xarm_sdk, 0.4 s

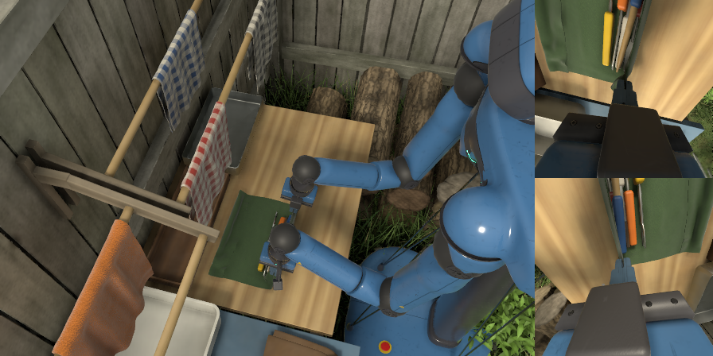R 476 -27 75, 15 0 -99, 99 -1 15, 2. L 478 183 78, 14 0 -99, -99 -1 -14, 2. Base. Camera 289 687 1423, 19 -50 -85, -96 -28 -5
right.set_servo_cartesian([475.8, -27.2, 75.2, 171.7, 0.0, 89.7])
right.set_gripper_position(22)
left.set_servo_cartesian([478.1, 183.1, 78.1, -171.8, 0.1, -89.6])
left.set_gripper_position(19)
base.move(0.0, 0.0, 0.0)

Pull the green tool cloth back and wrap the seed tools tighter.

right.set_servo_cartesian([510.4, -27.6, 70.0, 177.5, 0.0, 89.7])
right.set_gripper_position(39)
left.set_servo_cartesian([516.2, 183.1, 71.1, -177.5, 0.1, -89.7])
left.set_gripper_position(36)
base.move(0.0, 0.1, 0.0)
